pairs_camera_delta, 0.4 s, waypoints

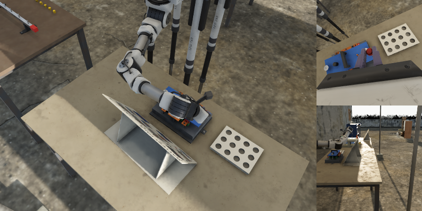R 192 24 1013, 54 8 84, 61 65 -45, 18. Base. Camera 1839, 3 -58 -81

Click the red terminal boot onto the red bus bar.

position x=-25 y=-18 z=+89 rotation rx=+0.3 ry=-4.0 rz=-5.7 grip=-18
